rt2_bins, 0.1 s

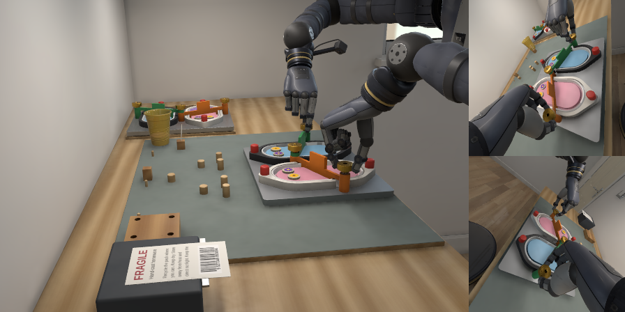R 419 -127 76, 0 -1 -100, 15 99 -1, 12, tips 14 28 124, 15 65 125, 6 45 62, -10 43 56, -22 41 51. L 417 144 76, 0 1 -100, -70 71 1, 12, tips 16 -29 124, 15 -66 125, 6 -45 63, -10 -43 56, -22 -42 51. Base. Camera 682 869 360, -8 -94 -33, -99 10 -3

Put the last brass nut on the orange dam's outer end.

0 128 128 128 128 128 100 255 128 128 128 128 128 128 128 128 128 128 128 128 128 128 128 128 128 128 128 128 99 255 128 128 128 128 128 128 128 128 128 128 128 128 128 128 128 128 128 128
